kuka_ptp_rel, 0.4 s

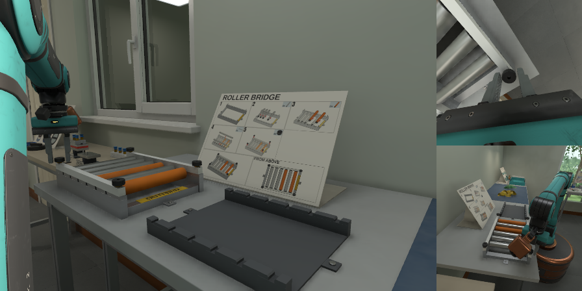R joints -46 14 86 0 80 -1, 571 532 81, 0 0 -100, -74 67 0, 33. Camera 14 -207 248, 91 39 -16, 39 -92 -1

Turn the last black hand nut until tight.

PTP_REL {A1 -0.05, A2 0.04, A3 -0.12, A4 0.04, A5 0.13, A6 -46.16}
